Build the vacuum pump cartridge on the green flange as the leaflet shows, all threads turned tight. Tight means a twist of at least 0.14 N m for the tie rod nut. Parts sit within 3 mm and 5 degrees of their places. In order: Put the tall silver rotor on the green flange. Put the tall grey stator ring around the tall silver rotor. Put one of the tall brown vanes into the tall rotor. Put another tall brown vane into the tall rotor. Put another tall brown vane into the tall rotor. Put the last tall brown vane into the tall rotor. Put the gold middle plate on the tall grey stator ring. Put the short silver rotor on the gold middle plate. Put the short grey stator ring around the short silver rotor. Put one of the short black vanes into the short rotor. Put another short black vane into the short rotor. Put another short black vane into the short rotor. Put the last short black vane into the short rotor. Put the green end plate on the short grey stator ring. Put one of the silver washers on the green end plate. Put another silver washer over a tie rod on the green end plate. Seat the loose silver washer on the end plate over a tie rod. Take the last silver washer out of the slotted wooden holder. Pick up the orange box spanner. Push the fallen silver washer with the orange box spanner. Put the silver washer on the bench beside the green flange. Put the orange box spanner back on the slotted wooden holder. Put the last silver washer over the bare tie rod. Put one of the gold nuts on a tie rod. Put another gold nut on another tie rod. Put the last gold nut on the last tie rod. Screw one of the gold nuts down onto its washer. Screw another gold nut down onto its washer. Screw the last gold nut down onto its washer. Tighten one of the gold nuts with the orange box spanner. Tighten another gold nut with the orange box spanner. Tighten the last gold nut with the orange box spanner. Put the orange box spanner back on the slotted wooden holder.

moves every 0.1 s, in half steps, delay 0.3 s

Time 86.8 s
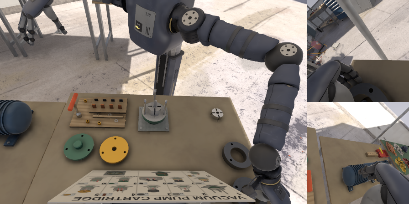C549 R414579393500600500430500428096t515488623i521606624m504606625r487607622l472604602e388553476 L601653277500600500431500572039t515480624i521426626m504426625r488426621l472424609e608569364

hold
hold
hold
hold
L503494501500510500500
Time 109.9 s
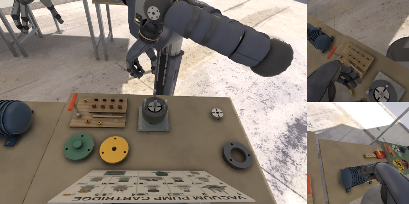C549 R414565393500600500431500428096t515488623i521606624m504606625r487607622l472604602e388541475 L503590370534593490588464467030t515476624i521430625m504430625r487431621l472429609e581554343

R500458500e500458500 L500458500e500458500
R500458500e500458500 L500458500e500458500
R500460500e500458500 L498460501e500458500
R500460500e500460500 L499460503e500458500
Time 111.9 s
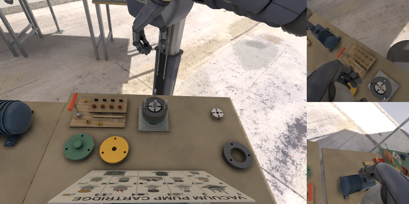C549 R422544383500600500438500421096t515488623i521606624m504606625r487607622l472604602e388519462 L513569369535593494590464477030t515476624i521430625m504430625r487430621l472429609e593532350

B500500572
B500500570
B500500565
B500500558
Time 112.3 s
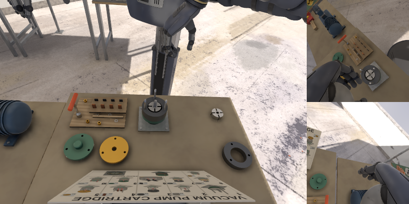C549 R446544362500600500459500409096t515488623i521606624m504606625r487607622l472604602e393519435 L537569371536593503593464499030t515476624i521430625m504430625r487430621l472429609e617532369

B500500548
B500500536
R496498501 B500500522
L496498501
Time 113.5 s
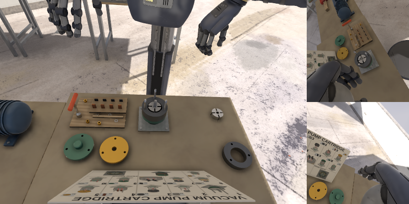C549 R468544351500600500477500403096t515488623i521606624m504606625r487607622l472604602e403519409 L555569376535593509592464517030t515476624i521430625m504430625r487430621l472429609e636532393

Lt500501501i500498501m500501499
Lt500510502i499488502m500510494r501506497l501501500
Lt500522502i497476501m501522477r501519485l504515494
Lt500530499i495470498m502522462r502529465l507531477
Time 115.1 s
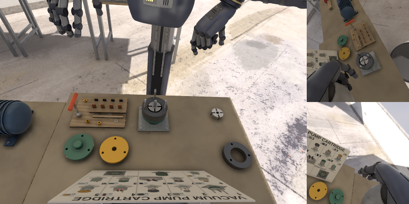C549 R468544351500600500477500403096t515488623i521606624m504606625r487607622l472604602e403519409 L550572377532594511591466523046t515496624i515414625m507456574r490460566l478461560e634532389

L443530502496480505500t500490500i500512500
L439532503495478506500t500491500i500512500
L436530502495478506500t500491500i500506500
L436530502495476506500t500490500i500505500e445498455
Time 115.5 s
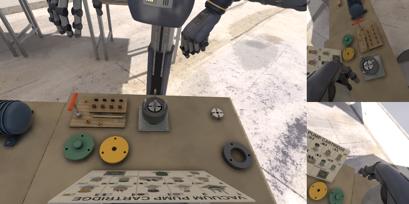C549 R468544351500600500477500403096t515488623i521606624m504606625r487607622l472604602e403519409 L539578377528595513588470536023t515480624i515430626m507456574r490460566l478461560e627532381

L436532502495476506500t500498499i500505499l501500499
L436532502495476506500t500497499i501508498m500500497r500500497l501499497
L436532502495476506500t500501500i500501500m499500500r499500500l501500500
L436532502492476506500t500495499i500503499m500500499r500500499l500499500
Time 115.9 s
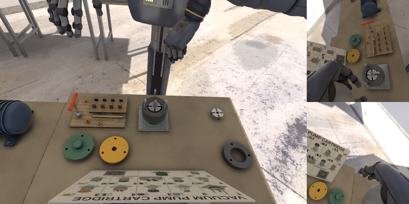C549 R467544351500600500477500403096t515488623i521606624m504606625r487607622l472604602e403519409 L525585377521597513581475552008t515470624i515438625m507456574r490460566l479461560e614533371

L435532503492476506500m500500497r500499498l500499498
L435532503493476504500t500501500i500499500m500500501r500500501l500500501
L436532502493476504500t500499500i500501500m500500501r500500501l500501500
L437534504493476504500t500500501i499496501m500500503r500501502l500501502
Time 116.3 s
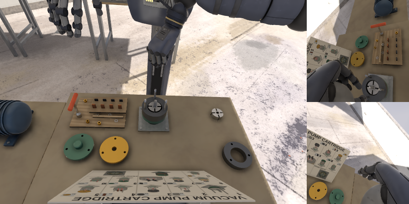C549 R468544351500600500477500403096t515488623i521606624m504606625r487607622l472604602e403519409 L510592378515598512571481567003t515468623i516443624m506456572r490459564l479460558e597537362

L440538504492476503500t500498500i500501500m500500501e411522486
L442540503492476503500t500497499i500502499m500500497r500500498l500499498
L443544502492474503500t500500501i500497501m500500501r500500501l500500501
L446546503491474504500m500500501r500500501
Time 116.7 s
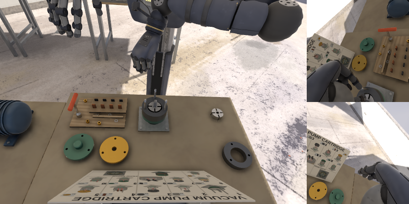C549 R467544351500600500477500403096t515488623i521606624m504606625r487607622l472604602e403519409 L494601378510599509556487582003t515467624i516442625m506456574r490460566l479461559e578542357

L449550503489474502500l501500501
L455556504491474501500
L461560503491472501500e433544519
L468562502491474501500e440540522
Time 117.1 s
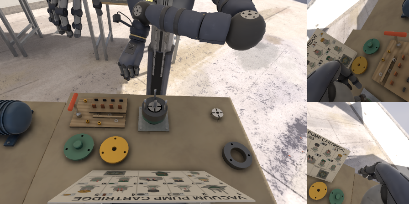C549 R467544351500600500477500403096t515488623i521606624m504606625r487607622l472604602e403519409 L482612378508600504539493592005t515467625i516439626m506456574r490460566l479461560e560550358

L472562502491474501500e448542523
L477562501491476501500e455546526
L482560502493478500500e468564531
L487554502493480500500e482572534
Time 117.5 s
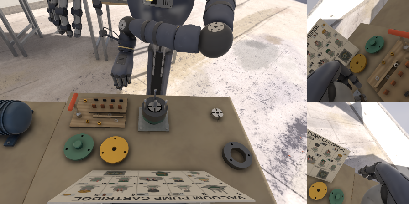C549 R467544351500600500477500403096t515488623i521606624m504606625r487607622l472604602e403519409 L476624378507600500522499598005t515467625i516439626m506456574r490460566l479461559e546560363

L492546503494484499500e489568534
L498538501494486499500e497558531
L498534501496488501500e499550530
L497528499497490499500e501540526
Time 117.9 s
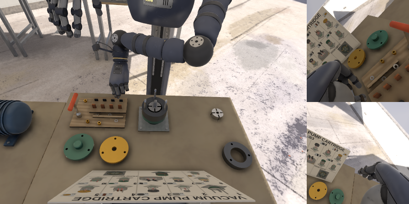C549 R467544351500600500477500403096t515488623i521606624m504606625r487607622l472604602e403519409 L473637379508600496505504600005t515467625i516439626m506456574r490460566l479461559e541574370

L500524500497492499500e500532522
L500516500e499520513
hold
L500500500
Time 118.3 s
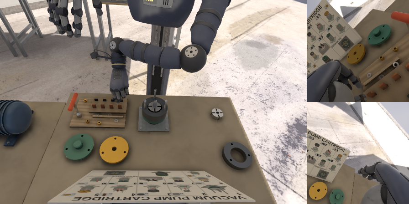C549 R467544351500600500477500403096t515488623i521606624m504606625r487607622l472604602e403519409 L472642379509599494499506600005t515467625i516439626m506456574r490460566l479461559e541583376

hold
hold
L502512499e504516509
L501524497499498498500e508530519
L501528497e507530522
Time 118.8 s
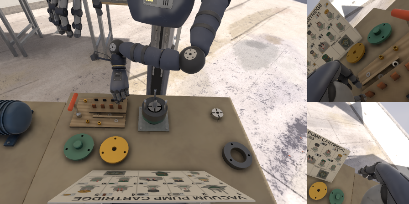C549 R467544351500600500477500403096t515488623i521606624m504606625r487607622l472604602e403519409 L472643379508599494498507600005t515467625i516439626m506456574r490460566l479461559e541584376

L502524499e507524517
L502522499e507520514
L500518500e506518513
L500510500
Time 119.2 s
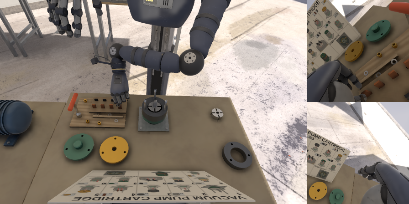C549 R467544351500600500477500403096t515488623i521606624m504606625r487607622l472604602e403519409 L472649378509599493498507600005t515467625i516439626m506456574r490460566l479461559e543590380

hold
L500500500
hold
hold
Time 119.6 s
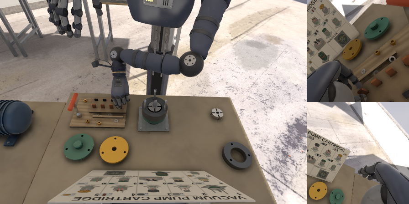C549 R467544351500600500477500403096t515488623i521606624m504606625r487607622l472604602e403519409 L473651378509599493498507600005t515467625i516439626m506456574r490460566l479461559e543593382

Lt500494500i500505500
hold
Lt500494500i500506500
Lt500494500i501506500
Lt500495500i501506500
Lt500496498i501505498
Lt501494497i501507497m500500497r500500497l500500498
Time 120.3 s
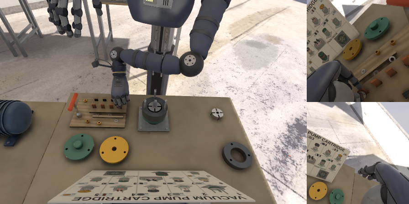C549 R467544351500600500477500403096t515488623i521606624m504606625r487607622l472604602e403519409 L473651378509599493498507600000t515462625i516443626m506456574r490460566l479461559e543592382

Li501505498
L500494500i501502498m500500497r500500497l500500497
L501480502m500500497r500500497e507510507
L500464500t500491497i500503498m500500497l500500498e510514510
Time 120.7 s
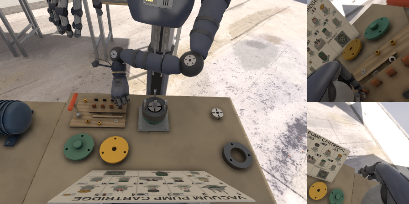C549 R467544351500600500477500403096t515488623i521606624m504606625r487607622l472604602e403519409 L473651378509599493498507600000t515463625i517448626m506456572r490460564l479461558e543592382

L501454502e506506505
L504442499t501495498i501506498m500500497r500499498l500499498
L511430498
L528424491498500501500e511448452
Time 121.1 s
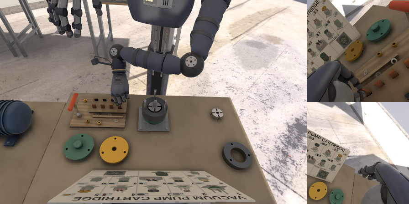C549 R467544351500600500477500403096t515488623i521606624m504606625r487607622l472604602e403519409 L472646378509599493498507600000t515460624i516444626m507456569r490460561l479461555e545594383

L555428482497498499500i500506498r499499499e523400417
L578434476499496498500e535380413
L587436475499494498500e552392431
L587438475499494498500e562406448
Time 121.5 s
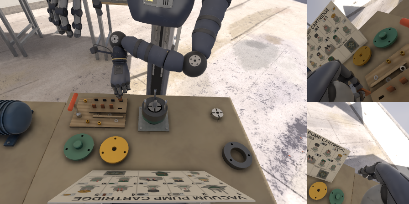C549 R467544351500600500477500403096t515488623i521606624m504606625r487607622l472604602e403519409 L477630377508599492498508600000t515461624i517445626m507456566r490459560l479460554e548582372

L587438475499496498500e568414461
L579460478499496498500e563420472
L564498483499496498500e546438483
L543530488e520454491
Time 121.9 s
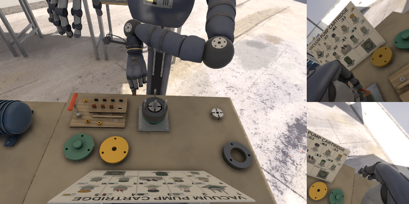C549 R467544351500600500477500403096t515488623i521606624m504606625r487607622l472604602e403519409 L495616371509599491494510599000t515461624i516445625m507456566r490459559l478460554e561561360

L517550493e492470496
L502550496e480486499
L498538501e484502501
L498524501
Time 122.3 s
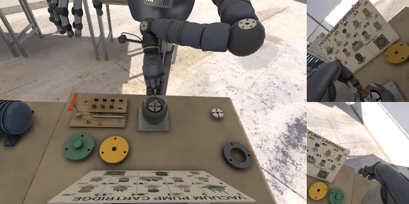C549 R468544351500600500477500403096t515488623i521606624m504606625r487607622l472604602e403519409 L508617368509599490492511599000t515461624i516445625m507456566r490459559l478460554e566550358

L501510502
L503502501
hold
hold
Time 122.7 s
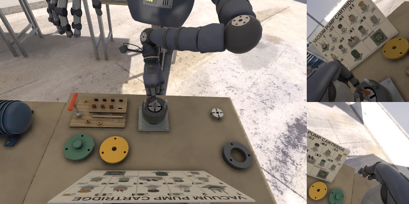C549 R467544351500600500477500403096t515488623i521606624m504606625r487607622l472604602e403519409 L507625368510599490492511599000t515461624i516445625m507456566r490459559l478460554e564551358

hold
L500506500506510498500
L501514497512518499500
L501516497509512499500
